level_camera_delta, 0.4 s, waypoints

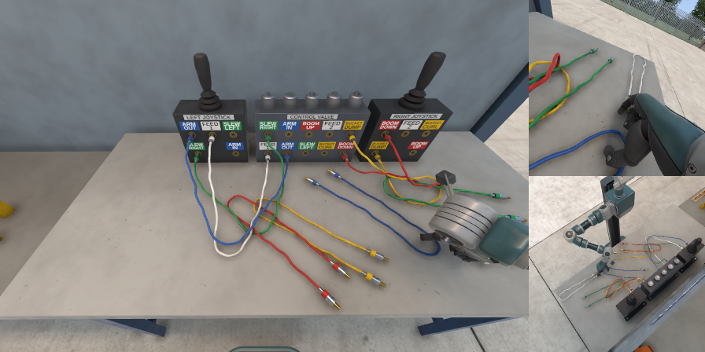R 453 505 241, 2 96 27, 99 1 -13, 42, tips 14 8 119, 16 87 119, 6 44 74, -10 40 65, -22 40 59. Base. Head 0 47. Camera 520, 0 73 68, 100 0 0

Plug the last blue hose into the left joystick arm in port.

R568421492489501480501t501500499i500500500m500500500r500500500l500499501 B500500500
